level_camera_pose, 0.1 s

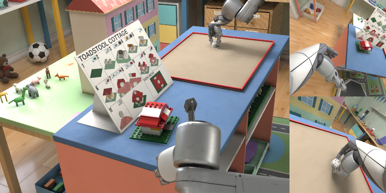R 310 686 1794, 0 100 0, -42 0 91, 13, tips 15 30 134, 20 71 135, 7 47 77, -11 44 69. L 69 540 682, 49 57 66, 84 -50 -19, 104, tips 9 10 133, 25 -112 135, 6 -113 135, -11 -113 131. Base. Camera 716, -3 48 88, 100 7 0
R578672699500600500458500591013t500500500i500500500m500500500r500500500 L517635421549557566584450481104t500500500i500500500m500500500r500500500 B500500500

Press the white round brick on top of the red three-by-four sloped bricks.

R578672698500600500458500591000t503530489i502470488m500500497r500500497
